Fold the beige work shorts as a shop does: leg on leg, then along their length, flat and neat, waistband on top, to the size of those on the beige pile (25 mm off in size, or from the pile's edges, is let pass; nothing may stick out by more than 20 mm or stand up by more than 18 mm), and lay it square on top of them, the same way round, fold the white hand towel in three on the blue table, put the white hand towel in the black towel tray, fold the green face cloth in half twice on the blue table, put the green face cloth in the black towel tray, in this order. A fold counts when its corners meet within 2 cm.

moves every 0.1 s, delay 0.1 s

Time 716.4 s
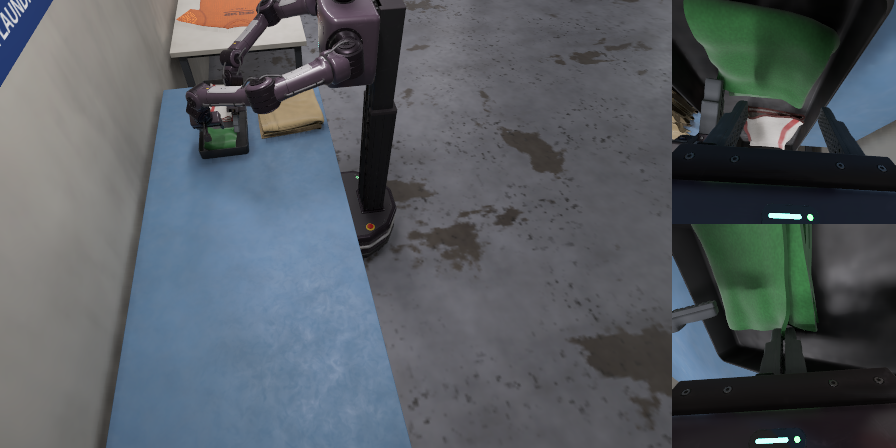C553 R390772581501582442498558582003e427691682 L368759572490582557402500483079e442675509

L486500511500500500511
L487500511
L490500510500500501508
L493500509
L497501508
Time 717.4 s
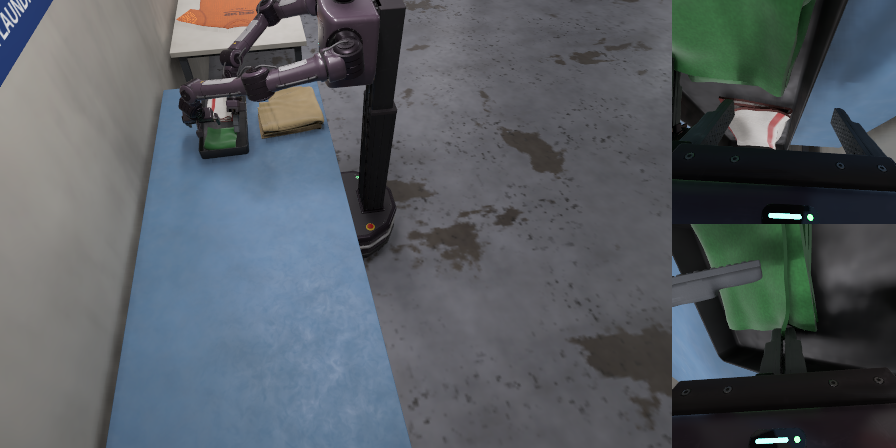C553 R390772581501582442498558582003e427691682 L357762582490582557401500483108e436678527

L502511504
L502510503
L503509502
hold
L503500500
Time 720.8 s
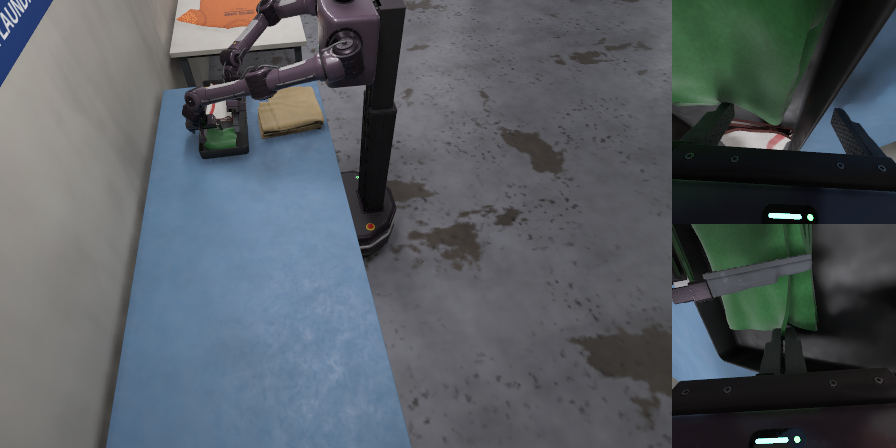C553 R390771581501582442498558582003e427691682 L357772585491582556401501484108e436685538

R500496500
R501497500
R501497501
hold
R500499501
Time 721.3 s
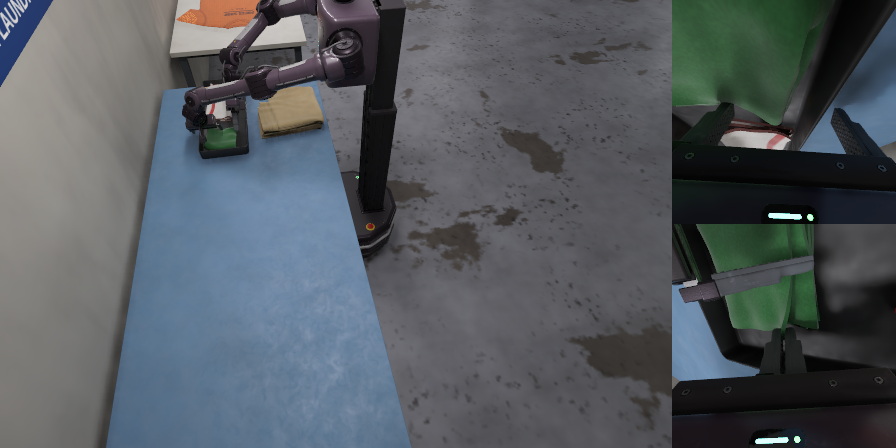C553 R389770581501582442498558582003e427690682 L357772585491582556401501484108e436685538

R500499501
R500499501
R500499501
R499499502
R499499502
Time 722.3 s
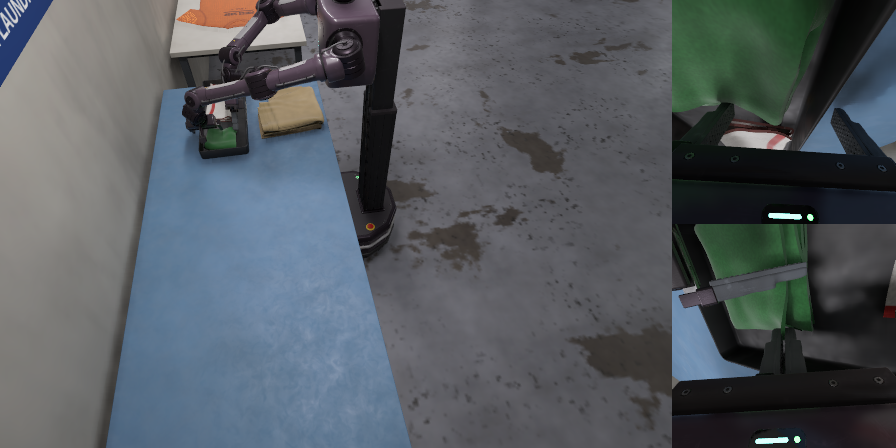C553 R388770583501582442498558582003e426689683 L357772585491582556401501484108e436685537

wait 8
R500499500
R500499501
R500499502
R500499502
R500499501
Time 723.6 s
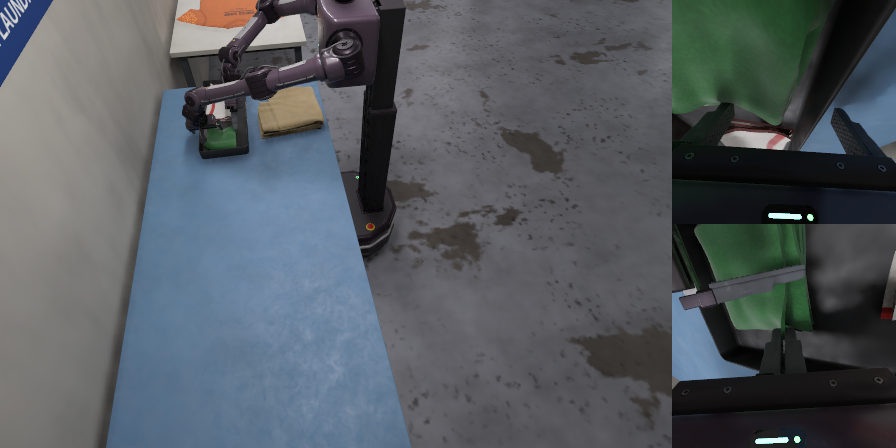C553 R388770583501582442498558582003e426688683 L357772585491582556401501484108e436685537

R500500501
R500500501
hold
R501499500
hold
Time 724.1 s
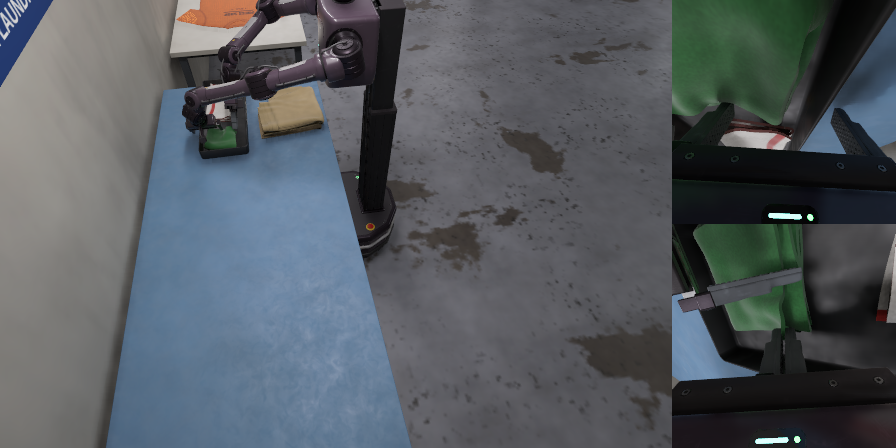C553 R387770584502582442498558582003e426688683 L357772585491582556401501484108e436685537

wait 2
L503498500
L503497500500500501500
L503496500
L503495500501499501500
L502494500
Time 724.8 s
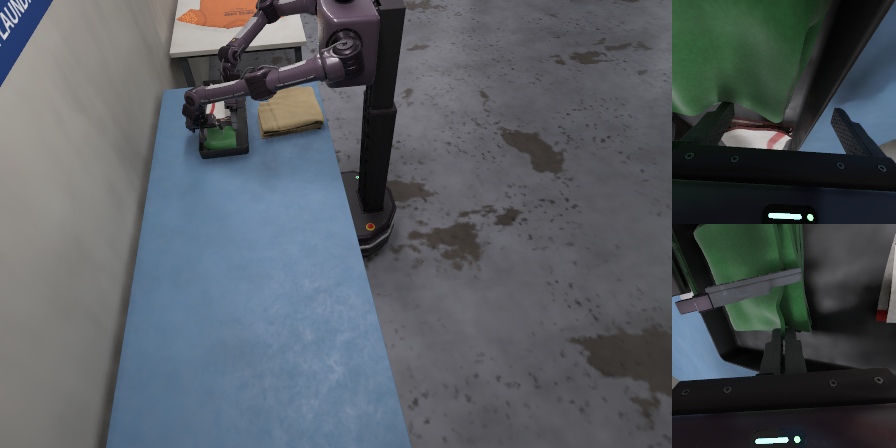C553 R387770584502582442498558582003e427688683 L357772585491582556401500484108e436684536

L502493499
L503493500
L503493499
L502493499
L502493499
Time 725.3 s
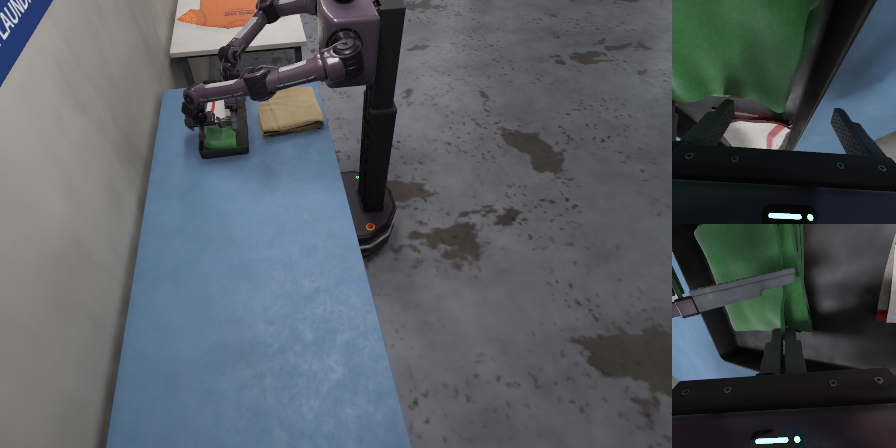C553 R387770584502582442498558582003e427688683 L357768586490582557401500483108e436683533

hold
hold
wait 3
R501498499500500500510
R501497499
R501497499
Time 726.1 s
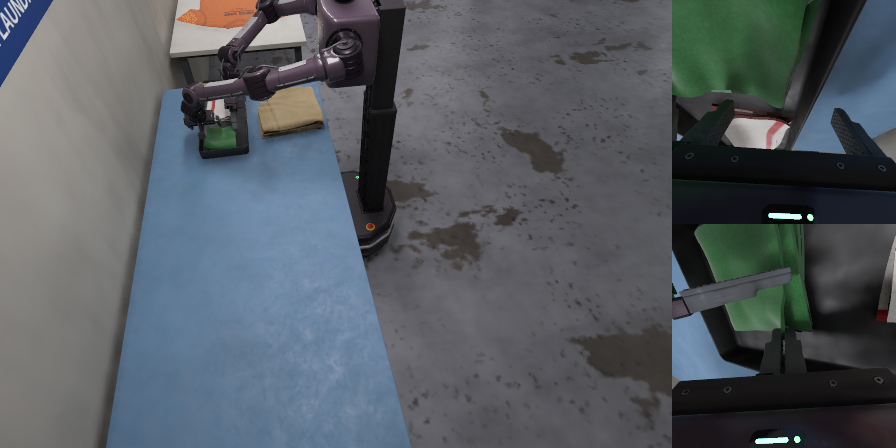C553 R387770584502582442498558582003e426688683 L357767586490582557401500483108e436682533

R501497500501500500512
hold
hold
R501499499
R501499499500500500505
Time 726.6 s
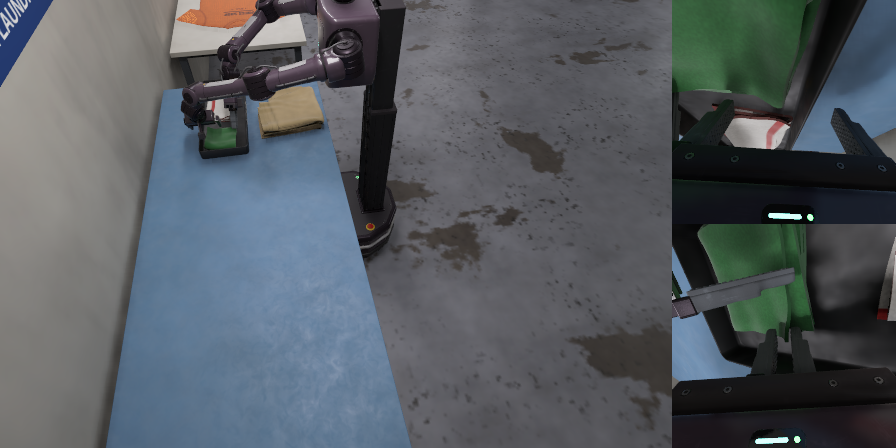C553 R387769584502582443498557582015e426688683 L357767586490582557401500483108e436682533

R501498500
R502498501500500500504
R502498502
R501498503500500500503
R501497504
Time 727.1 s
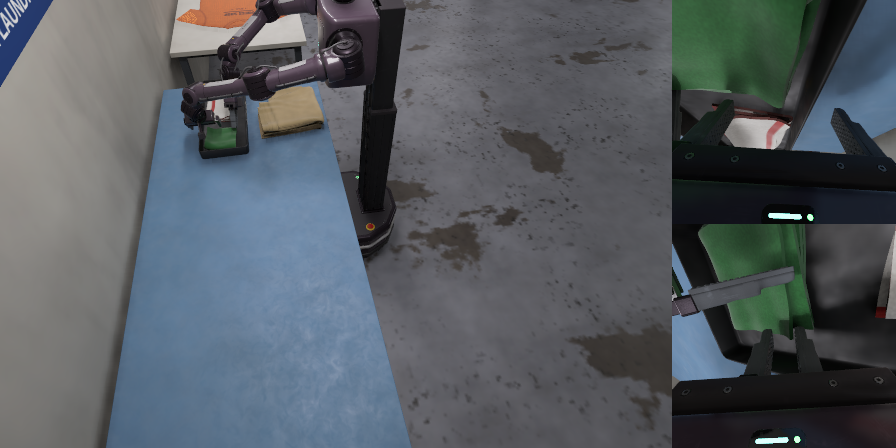C553 R387768584502582443498557582024e426687683 L357767586490582557401500483108e436682533

R502497504500500501504
R502497503
R502497502
R502496501501500500500
R503496501503500500500
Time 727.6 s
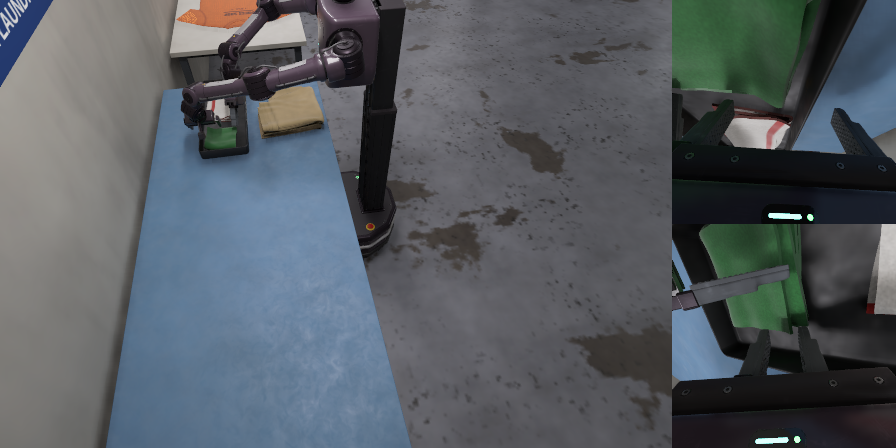C553 R388767586501582443498557582031e427687685 L357767586490582557401500483108e436682533

R503495500504500500500
R503495500504499500500
R503494501504499500500
R503494502504500500500
R502495501
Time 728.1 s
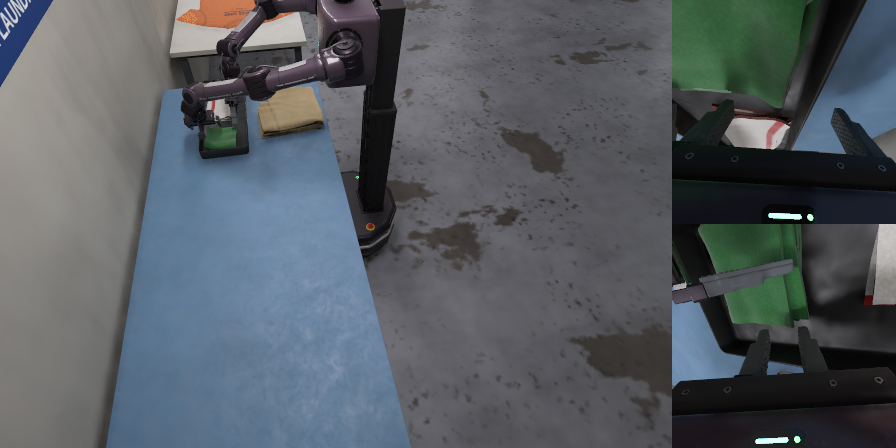C553 R389765587502586449497551586031e426684684 L357767585490582557401500483108e436682533

hold
hold
hold
R502496500503500501500
R503492500506500503500
R504490501509500504500 L503498499
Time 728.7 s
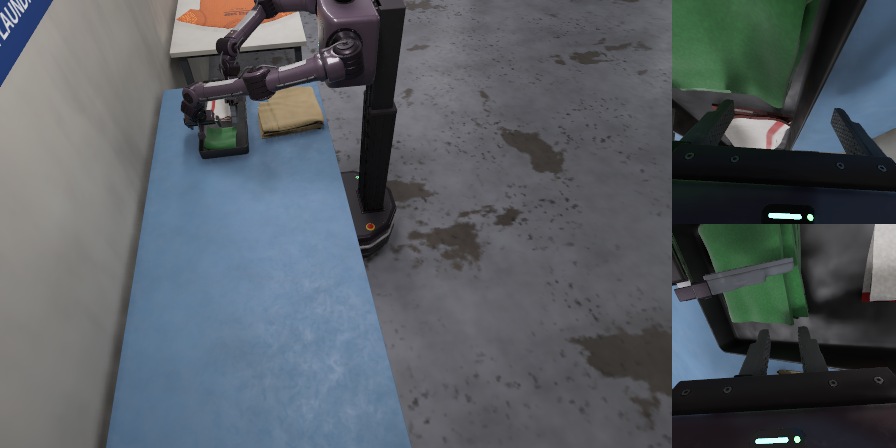C553 R389764587501587450497550587031e425683683 L357767586490582557401500483108e436682533

R506489501510500504500
R508489501511500504500
R510490502511499504500
R512492502510498506500
R514493502509496507500
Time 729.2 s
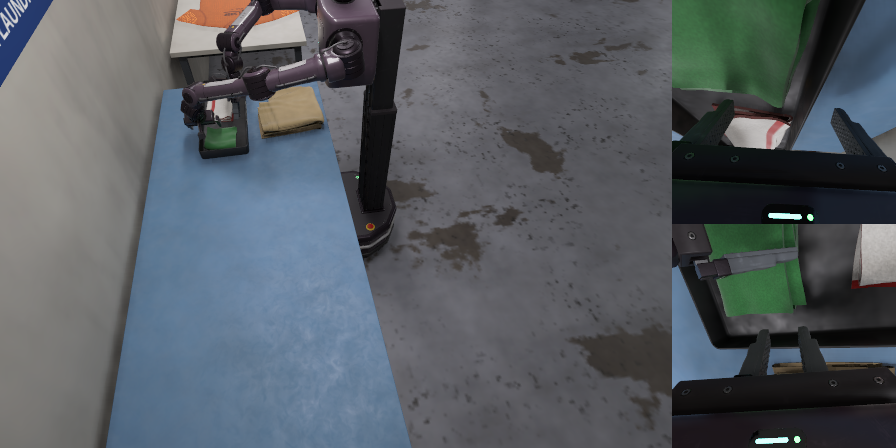C553 R392758588494595468494531595031e422677678 L357767585490582557401500483108e436682533

R516494502508495507500
R518495501507495507500
R518497501506496506500
R515498501505497505500
R509499500
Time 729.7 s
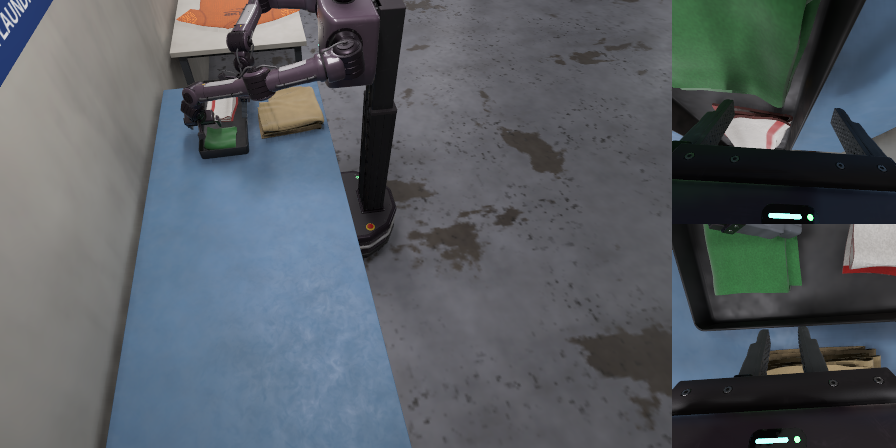C553 R400755589484597481483516597031e420674674 L357767585490582557401500483108e436682533

hold
R501499500500499500500
hold
R501499500
hold
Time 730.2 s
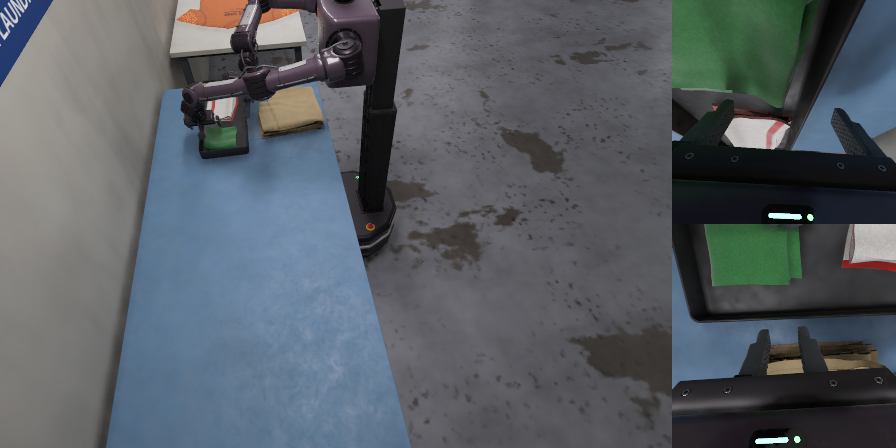C553 R402755589482597483480513597031e419674673 L357767585490582557401500483108e436682533

L503495499
R500499500499500499500 L503490499
R499499501498500498500 L503488498
R498499501498500498503 L503488497
R498500500498500498500 L503488497499501500500
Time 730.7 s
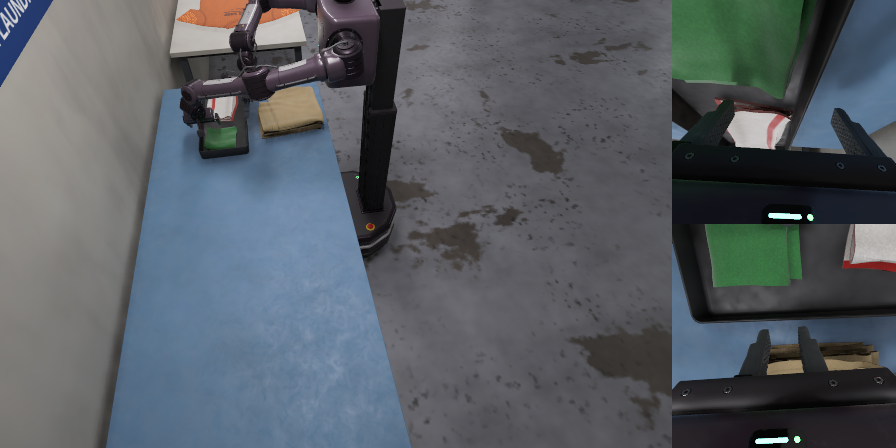C553 R402755589483597481481515597031e420674674 L357764585490582557401500483108e436680530

R497500500498500498504 L504490496499501500490
R496499500496499497500 L506493493e500494493
R494499500495499496506 L508495491500500500476e502495489
R491500500494499495500 L513496487e504497481
R489501499493499495503 L519497484501500500482e506498473
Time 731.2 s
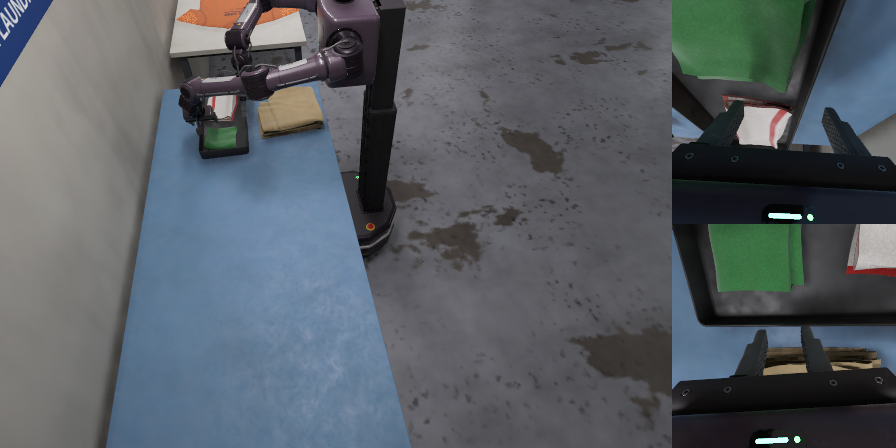C553 R399755589490596474481523595037e421675677 L359760582490582556401499484084e437676525

R487501498492499495500 L521497482e509499470
R486502498492499495500 L522498482500500500490
R486503497492499494500 L519500484
R486504494491500494503 L515502488500500499495
R486508491490500494500 L513507490
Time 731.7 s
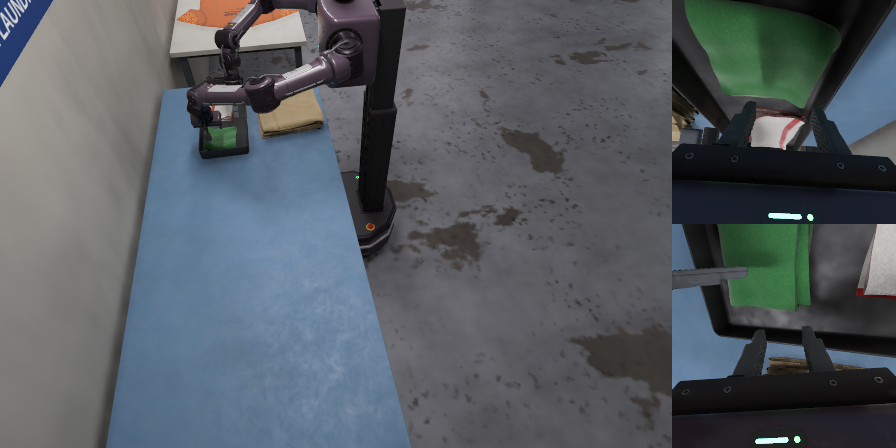C553 R390757588501592460483539590042e423677681 L369759572490582556401499483056e443675508

R487509490490499495500 L511510492500500500497
R490509491492500496500 L508511495
R493508493493500496500 L505510497
R496508496495500498500 L504510498
R498507498 L503509500
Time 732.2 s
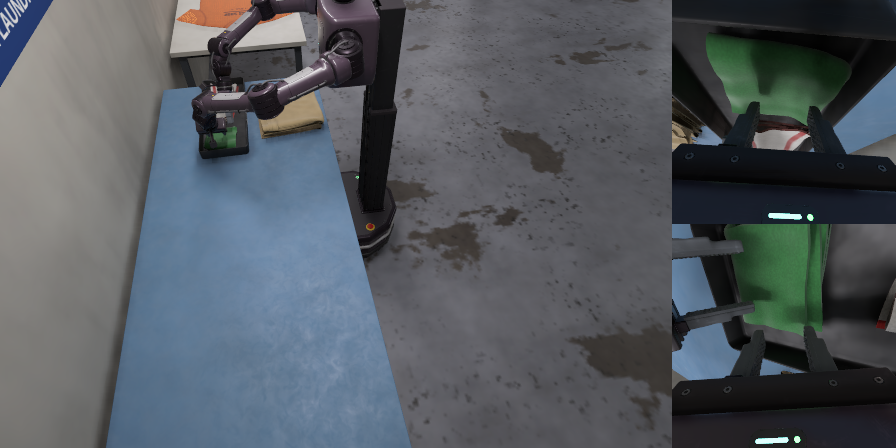C553 R384762583509584446486554583043e423683678 L373765569490582556401500483053e446677503

R499506499499500500500 L501508501
R499505499 L501508500
R500505500 L501507500
R501504500 L501506500
hold
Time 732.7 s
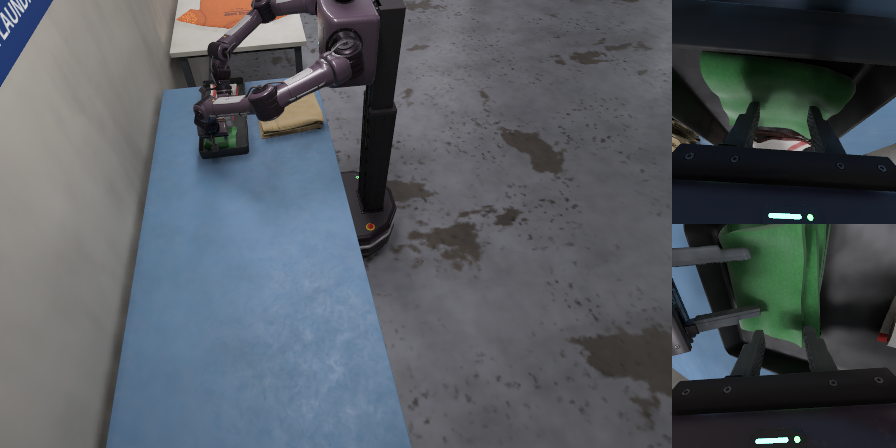C553 R383765583509583445486556582043e423685677 L373769569490582556401500483053e445680505

L502500500
hold
hold
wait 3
L500499500
hold
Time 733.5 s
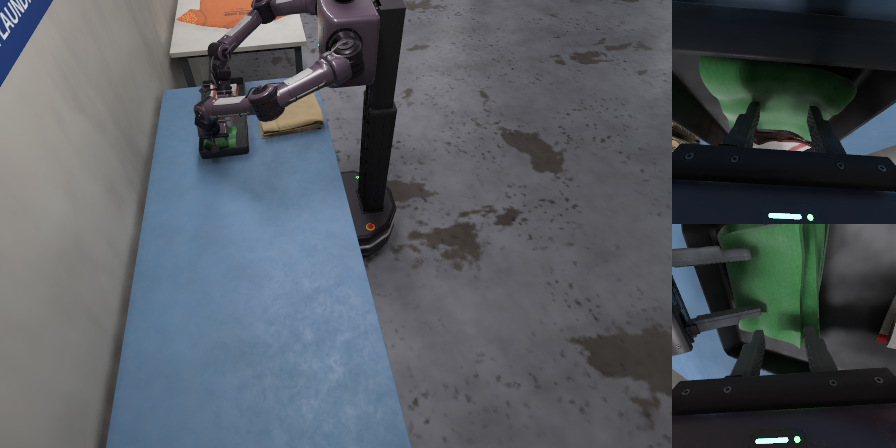C553 R383766583509583445486556582043e423685677 L373770569490582556401500483053e445681505

hold
L501500501
hold
hold
R501501500
R502502499 L501500501
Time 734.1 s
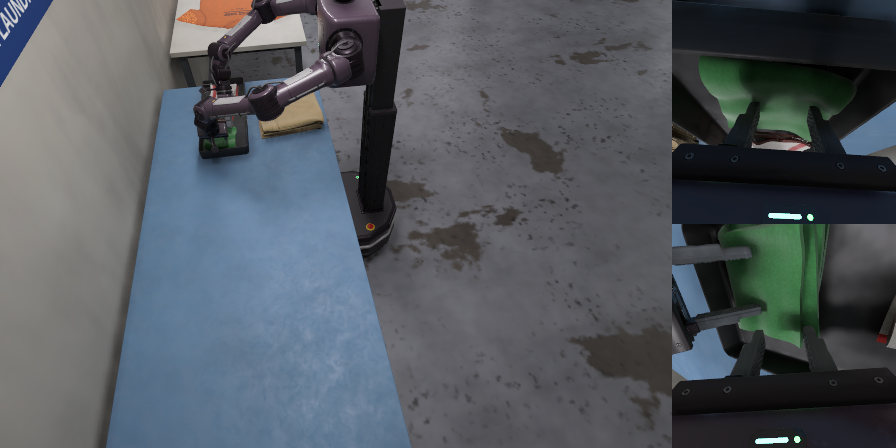C553 R383766583509583445486556582043e423685677 L372770569490582556401500483053e445681506

R502503499499500500500 L501501501
R502502499 L502501501
R501502500
R501502499 L502501500
R501502500
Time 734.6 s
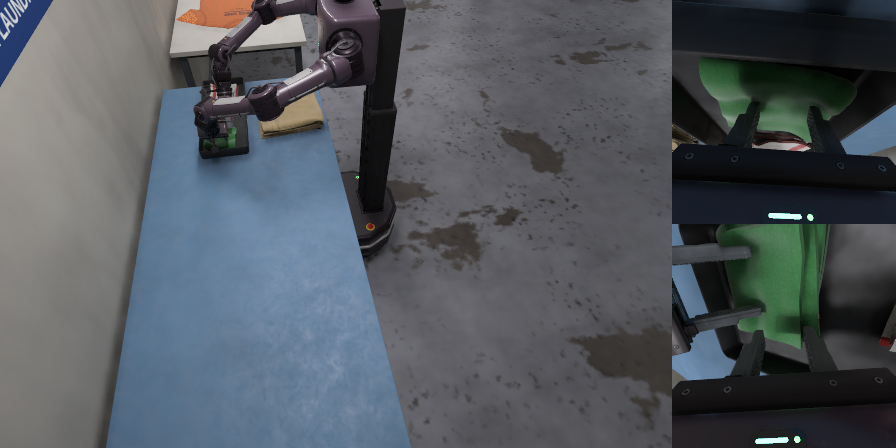C553 R383767582509583444486556582043e423686676 L372771569490582556401500483053e445681506

R502502500
R502502500
R501502500
R501502500
R501502500
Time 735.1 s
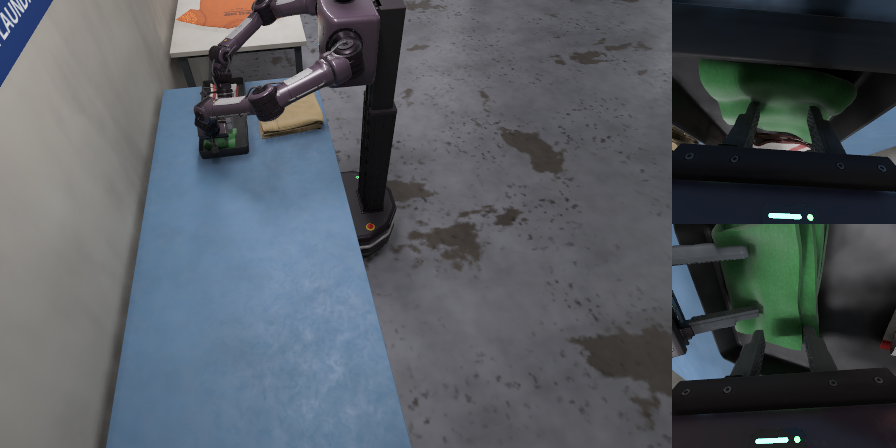C553 R383769582509583444486556581043e423687676 L372771569490582556401500483053e445681506

hold
R501501501
R501501501
hold
R501500500500500500503
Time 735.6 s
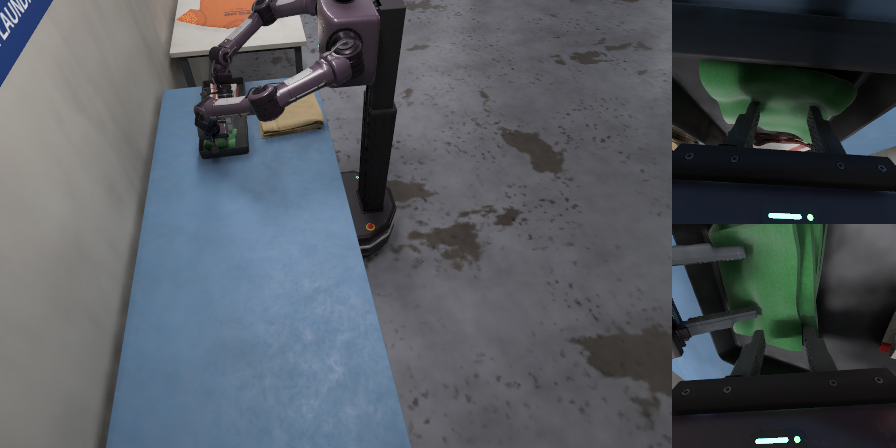C553 R383770582509583444486556581042e423687675 L372771569490582556401500483053e445681506

R501500500500500500503
R501500500500500500503
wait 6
R502500501
hold
R502501501
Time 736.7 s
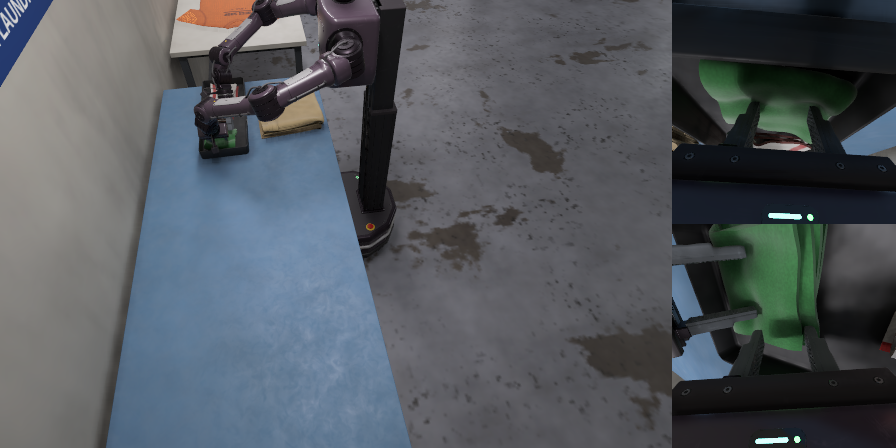C553 R384770582509583444486556581045e423687675 L372771569490582556401500483053e445681506

hold
R503500501
R504500501
hold
R503500500
R504500500
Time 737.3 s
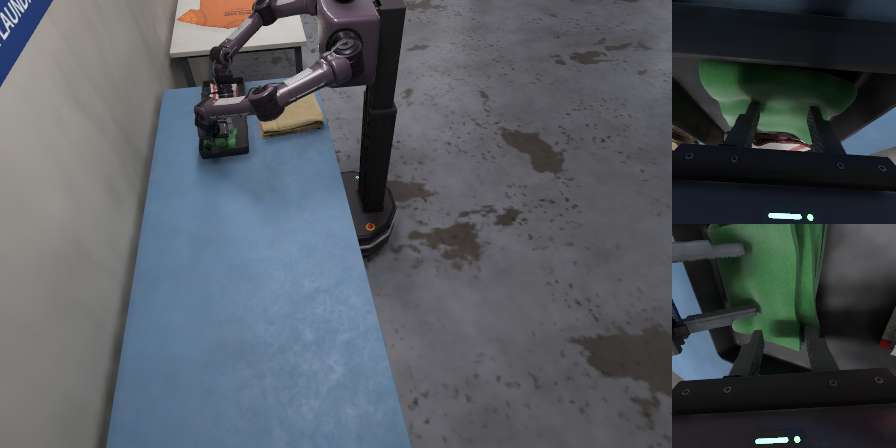C553 R384770582509583444486556581045e423687676 L372771569490582556401500483053e445681506

R504500500
R504500500
R504500500
hold
R503500500
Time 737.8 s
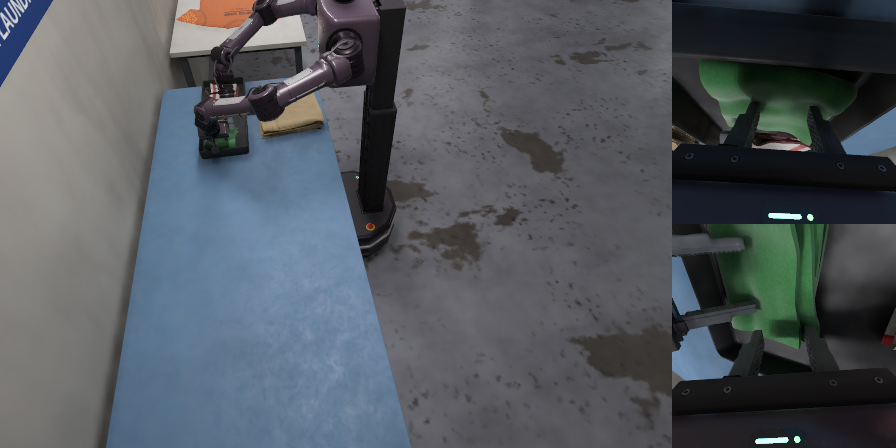C553 R385770582509583444486556581045e424688677 L372771569490582556401500483053e445681506

hold
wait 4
R502500500
R503500500
R503500501
R503500501
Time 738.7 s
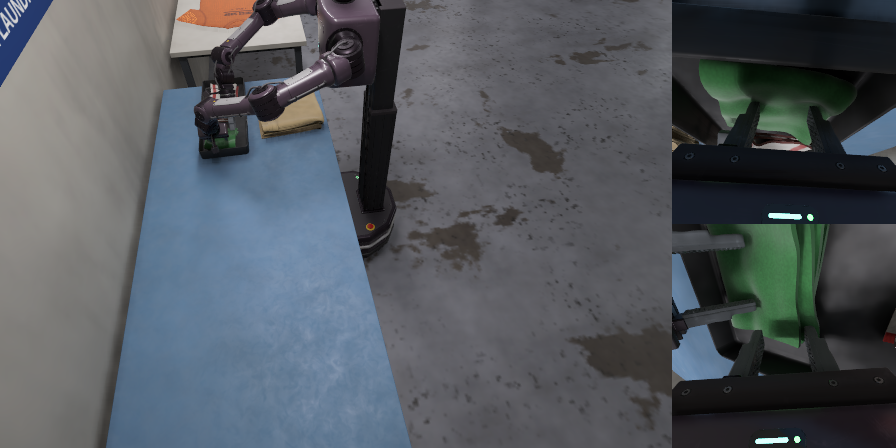C553 R386770582509583444486556581045e424688677 L372771569490582556401500483053e445681506

R503500500
R503500500
R503500500
R503500500
R503500500
